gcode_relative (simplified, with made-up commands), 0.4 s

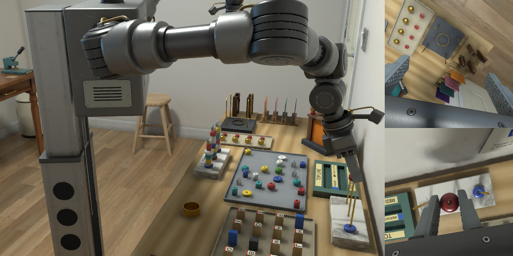R 639 -327 145, 39 -14 -91, -33 -94 0, 27. L 447 380 333, 0 0 -100, 0 100 0, 110. Camera 200 -1146 592, 6 93 -36, 100 -6 0

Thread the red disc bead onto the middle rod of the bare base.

T1 G91 G1 X-0.1 Y0.2 Z-45.8 A0.0 B0.0 C0.0 S21.8
